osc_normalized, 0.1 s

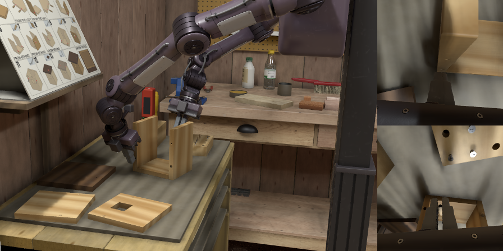R 482 -102 98, 19 42 -89, -98 14 -14, 6. L 579 97 60, -14 -49 -86, -96 28 0, 0. Base. Camera 19 1569 595, 24 -94 -26, -97 -25 2

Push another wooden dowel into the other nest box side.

[0.018, 0.040, -0.031, 0.026, 0.061, -0.056, 1.00, 0.000, 0.000, 0.000, 0.000, 0.000, 0.000, 1.00, 0.000, 0.000, 0.000]
